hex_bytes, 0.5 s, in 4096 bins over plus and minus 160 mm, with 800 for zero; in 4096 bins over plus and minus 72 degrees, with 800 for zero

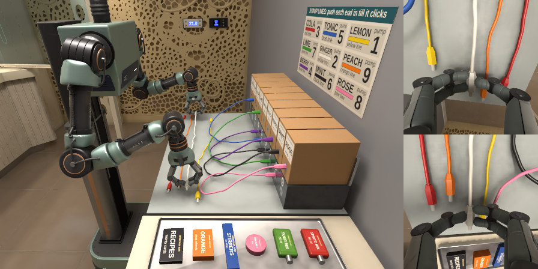R -65 555 658, 15 99 -9, 99 -14 10, 9, tips 0 -15 130, 12 12 131, -12 11 131. L -48 555 1280, 9 100 1, -100 9 2, 9, tips 0 15 130, 12 -11 131, -12 -12 130. Base. Camera 592, -1 47 88, 100 3 0

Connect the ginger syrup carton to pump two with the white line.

7AF9934CB7C08C686FFFF8008497D68007BC7E58007CF7E18086914B288C876843FFF8007C37D380083D7D680083D7E1800800800
